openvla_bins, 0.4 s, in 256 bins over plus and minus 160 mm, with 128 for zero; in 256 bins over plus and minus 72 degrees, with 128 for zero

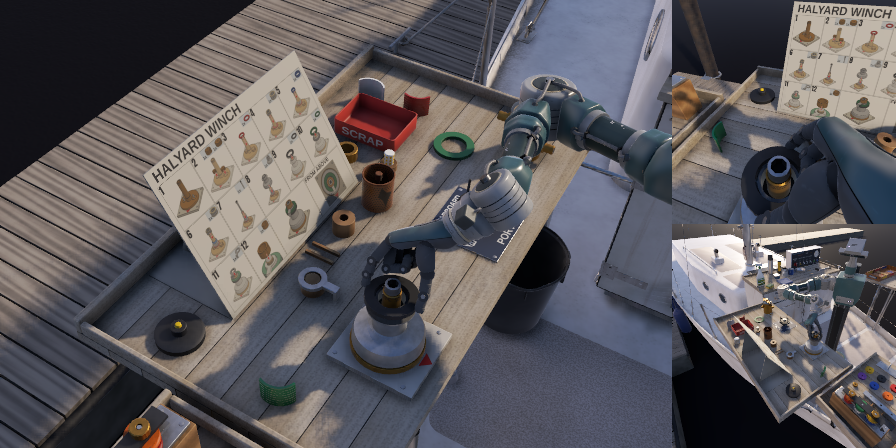R 89 106 1242, -31 92 23, -85 -38 36, 57, tips 16 -2 125, 14 94 125, 7 45 62, -10 43 56, -21 42 51. Base. Camera 1094, 1 -71 -71

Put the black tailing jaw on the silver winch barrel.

128 130 130 131 129 127 111 128 128 128 128 128 128 128 128 128 128 128 128 128 128 128 128 128 128
